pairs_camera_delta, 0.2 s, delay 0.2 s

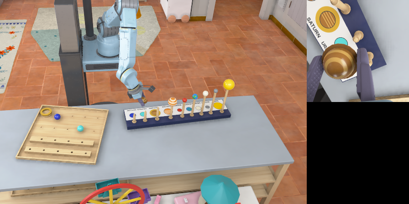R -56 6 1593, 37 72 58, -6 65 -76, 46. Camera 1199, 5 -76 -65

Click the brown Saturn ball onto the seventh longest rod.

position x=+57 y=+8 z=+2 rotation rx=-0.1 ry=+0.0 rz=-0.1 grip=-10
